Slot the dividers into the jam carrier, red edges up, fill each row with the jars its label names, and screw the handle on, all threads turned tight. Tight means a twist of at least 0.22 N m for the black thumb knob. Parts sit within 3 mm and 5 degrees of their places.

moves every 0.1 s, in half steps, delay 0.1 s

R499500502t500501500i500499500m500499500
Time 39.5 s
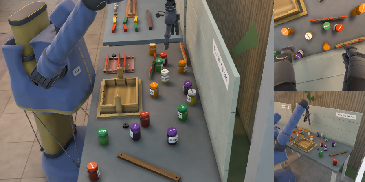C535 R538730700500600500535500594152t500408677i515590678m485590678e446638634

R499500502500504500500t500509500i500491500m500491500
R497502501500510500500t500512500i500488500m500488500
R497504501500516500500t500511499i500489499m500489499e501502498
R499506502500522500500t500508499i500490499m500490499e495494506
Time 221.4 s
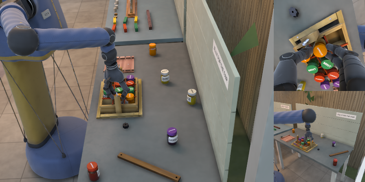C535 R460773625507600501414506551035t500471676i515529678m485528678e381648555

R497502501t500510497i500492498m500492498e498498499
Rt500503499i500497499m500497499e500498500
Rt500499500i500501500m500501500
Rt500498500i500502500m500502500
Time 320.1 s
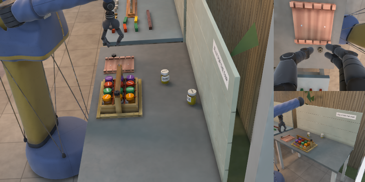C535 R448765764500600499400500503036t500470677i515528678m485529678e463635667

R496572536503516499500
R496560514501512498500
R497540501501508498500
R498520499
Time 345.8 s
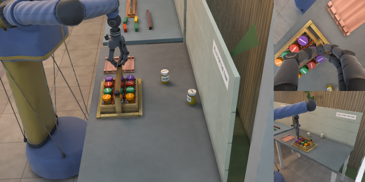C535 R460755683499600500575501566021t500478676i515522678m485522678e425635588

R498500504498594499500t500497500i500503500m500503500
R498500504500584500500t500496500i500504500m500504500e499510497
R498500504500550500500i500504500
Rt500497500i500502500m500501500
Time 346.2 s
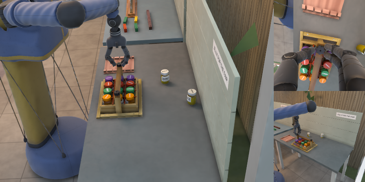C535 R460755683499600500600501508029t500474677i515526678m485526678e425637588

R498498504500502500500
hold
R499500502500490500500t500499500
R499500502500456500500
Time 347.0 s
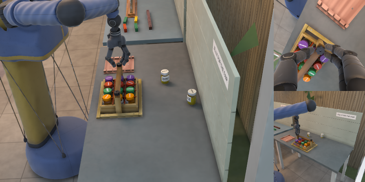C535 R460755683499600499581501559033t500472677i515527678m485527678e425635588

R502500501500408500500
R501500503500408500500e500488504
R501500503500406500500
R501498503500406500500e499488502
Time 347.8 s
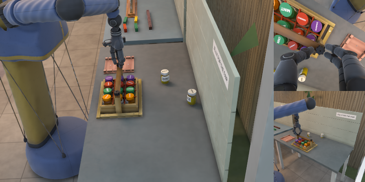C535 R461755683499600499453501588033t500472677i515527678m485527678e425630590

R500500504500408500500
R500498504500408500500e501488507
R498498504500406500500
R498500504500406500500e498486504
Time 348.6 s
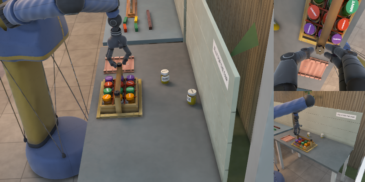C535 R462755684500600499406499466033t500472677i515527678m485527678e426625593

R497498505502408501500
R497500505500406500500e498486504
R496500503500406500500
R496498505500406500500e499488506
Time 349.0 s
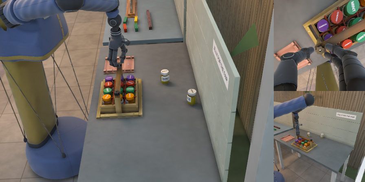C535 R461755684500600499452499413033t500472677i515527678m485527678e425622595

R496498503500406500500e496484503
R497500501500408500500
R496500503502408501500e496488503
R496500503502406501500
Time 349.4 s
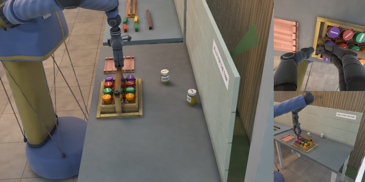C535 R461755684500600499520499402033t500472677i515527678m485527678e425619596

R497498501500406500500t500505500i500495500m500494500
R496500500500406500500e497484507
R497500501500412500500t500505500i500495500m500494500
R496498503500442500500t500505500i500495500m500499500
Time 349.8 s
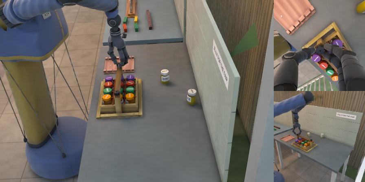C535 R460755684500600500579500439024t500476677i515524678m485522678e425616597

Rt500505500i500499500
R498500504t500502499i500497499m500496499
R498500504500500500500t500504498i500494498m500493498
Rt500506497i500492497m500491497
R498500504500504500500t500508497i500492497m500491497
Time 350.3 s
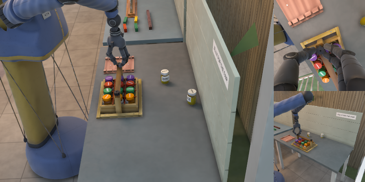C535 R460755684499600499589500454022t500478677i515523679m485522679e424615598

R500498504500536500500t500508497i500492497m500491497
R500498504500574500500e501510494
R500498504500592500500
R502498505498594499500
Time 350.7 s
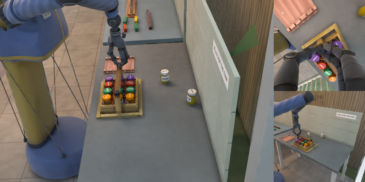C535 R460755684499600500573500432020t500479676i515522678m485521678e425616597

R502498505498594499500e503512495
R502498505500594500500
R503498504500594500500e499512493
R503498504498594499500
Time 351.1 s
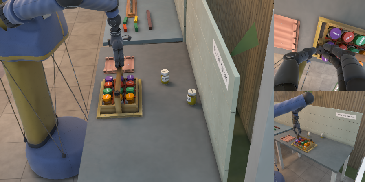C535 R461755684499600500510500401020t500479676i515522678m485521678e425619596

R504498502498594499500
R504498502498594499500e501514489
R502498501499594497500
R502498501498592499500e500512491
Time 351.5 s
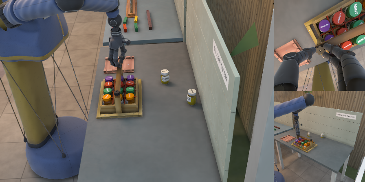C535 R461755684500600499442499418020t500479676i515522678m485521678e426622594

R503498499500594500500e498508495
R503498499500594500500
R501498498498594499500
R501498498498594499500e499512493
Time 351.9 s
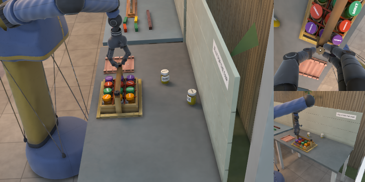C535 R462755684500600499403500476020t500479676i515522678m485521678e425625593

R499498497500594500500
R499498497500594500500e497510492
R496498498498594499500
R496498498498592499500
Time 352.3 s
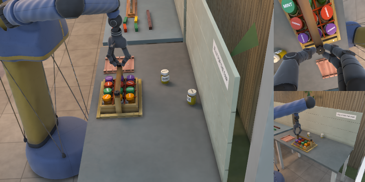C535 R462756683500600500411500546020t500479676i515522678m485521678e425628591

R496496498500592500500e496514494
R496498498499594502500
R496498500499594502500e498510495
R496496500500594500500
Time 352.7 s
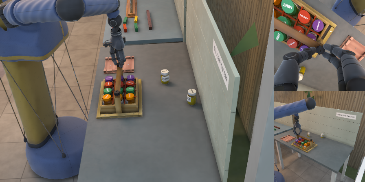C535 R462756683499600499462501593020t500479676i515522678m485521678e425631590

R496496500498594499500e498508495
R495498502498594499500
R495498502500594500500e498510495
R495496502500594500500t500505498i500496499m500495498
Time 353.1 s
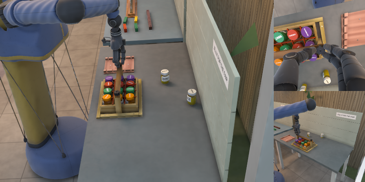C535 R461756683500600499533501595020t500479676i515522678m485521678e425633589

R494496504500592500500t500501500i500499500m500499500
R496498505500594500500t500499500i500501500m500501500e499510497
R496498505500594500500t500497500i500502500m500502500
R497498505500592500500t500496500i500503500m500503500
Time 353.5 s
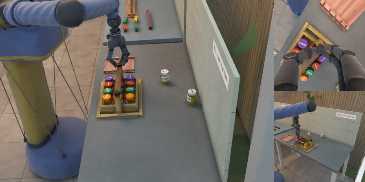C535 R460755683500600500587501550022t500478676i515523678m485523679e425636588

R498498504500566500500t500496500i500504500m500503500
Ri500504500
Rt500498500i500501500
R498500504500500500500m500501499
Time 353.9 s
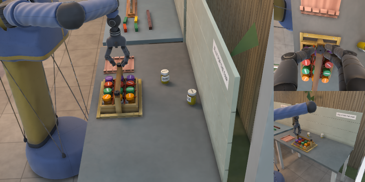C535 R460755683500600500600500505030t500474676i515527678m485526679e425638587

Rt500499500
Rt500499500
R499500502500472500500e500490504
R499500502500432500500
R500498500500410500500
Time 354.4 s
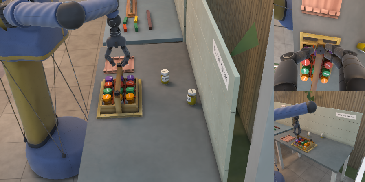C535 R460755683499600500599501513032t500472677i515527678m485527678e425637587

R500498500500406500500e498486504
R500498500500406500500
R502498501500406500500
R502500501500406500500e500488504
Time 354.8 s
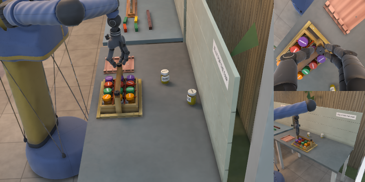C535 R460755683499600500567501574033t500472677i515527678m485527678e425634588

R501500503500406500500
R500500504500406500500
R501500503500406500500e500486504
R501498503500406500500
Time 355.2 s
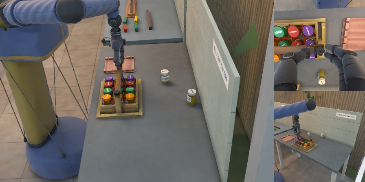C535 R461755683499600499502501600033t500472677i515527678m485527678e425633589

R501498503500406500500
R500500504500406500500e500488504
R500500504500406500500
R500498504500408500500e501486507
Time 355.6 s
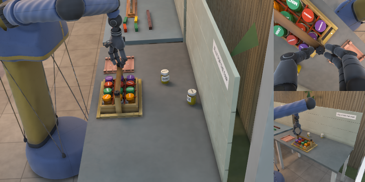C535 R462755683499600499435500576033t500472677i515527678m485527678e425629591

R500498504501408498500
R500498504501406498500e498488504
R497500505500406500500
R497500505500406500500e501486507
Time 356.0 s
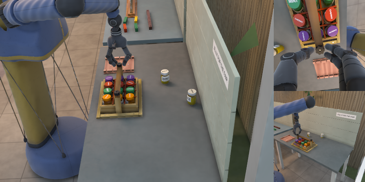C535 R462755683500600499401500516033t500472677i515527678m485527678e425627592

R498500504500406500500
R498498504500406500500
R497500505500406500500e499486506
R497500505500406500500
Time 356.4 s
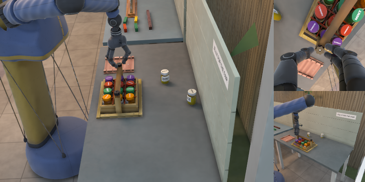C535 R462755684500600499415499447033t500472677i515527678m485527678e426624593

R496498505500406500500e497486505
R496498503500406500500
R496498503500406500500e497484505
R496500503500406500500
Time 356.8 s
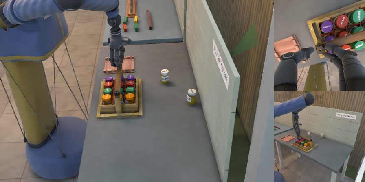C535 R461755684500600499471499404033t500472677i515527678m485527678e425621595

R496500503500406500500
R496500503502406501500e496488503
R497500501502406501500t500502500i500497500m500498500
R497498501500406500500t500505500i500494500m500495500
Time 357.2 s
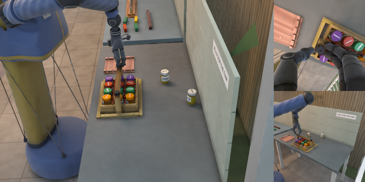C535 R461755684500600500542500409033t500472677i515527678m485527678e425618596

R497498501500408500500e498484508
R497498501500428500500t500505500i500494500m500495500
R498500504500466500500t500505500i500499499m500501500
R498500504500492500500t500505500
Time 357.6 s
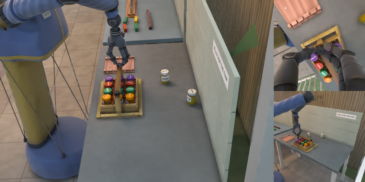C535 R461755684500600500588500453023t500477677i515523679m485523678e425614598

Rt500503499i500494498m500496499
Rt500510496i500488497m500489497
R499500502500522500500t500517492i500482494m500483494
R500500504500560500500t500519491i500482494m500483494
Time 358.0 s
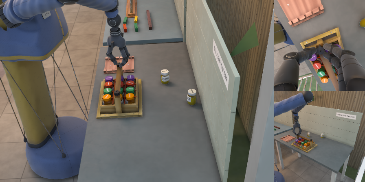C535 R461755684500600500589500454020t500479676i515521678m485522678e425614598

R500500504498586499500e504512497
R500498504498594499500
R502498505500594500500
R503500504500594500500e502516492
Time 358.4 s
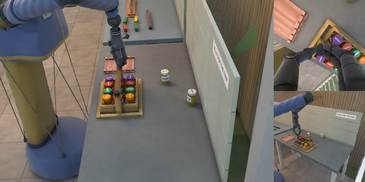C535 R461755684500600499544499410019t500480676i515521678m485522678e425617597

R501498503500594500500
R502498501500594500500e499512493
R502500501500596500500
R502498501498596499500
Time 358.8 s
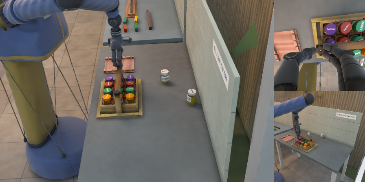C535 R462755684500600500475500403019t500480676i515521678m485521678e425620595

R502498501498594499500e501512494
R502498501500594500500
R501498498500594500500e497512492
R501498498500594500500
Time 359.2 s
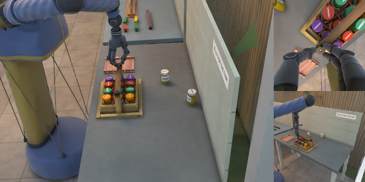C535 R462755684500600499417499444019t500480676i515521678m485521678e426624594

R500498500498594499500e501514494
R499498497498596499500
R498498499498596499500e498512490
R498498499500594500500e496508494
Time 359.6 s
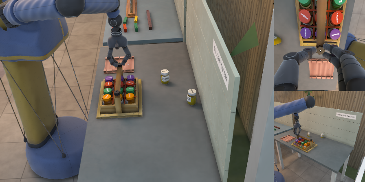C535 R462755683500600499401500513019t500480676i515520678m485521678e426627592

R496498498500594500500
R496498498498586499500
R496498498498572499500e498506495
R496498500500564500500
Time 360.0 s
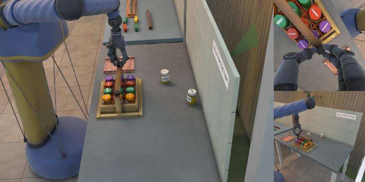C535 R462755683500600499431501572019t500480676i515521678m485521678e425630590

R496498500500562500500
R497498501500562500500e499506497
R497498501498562499500
R496498500498562499500
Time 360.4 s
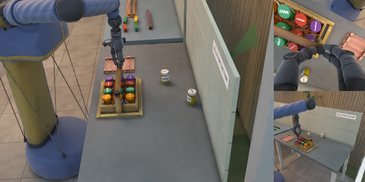C535 R461755683500600499471500596019t500480676i515521678m485522678e425631589

R496498500500562500500e496498498
R495498502500562500500e497466512
R495498502497562501500
R496498503499562502500e499492502
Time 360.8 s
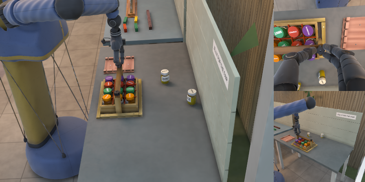C535 R461755683500600499518501598019t500480676i515520678m485522678e425629590

R496498503500564500500
R496498503498554499500
R499498502500486500500e498498499
hold
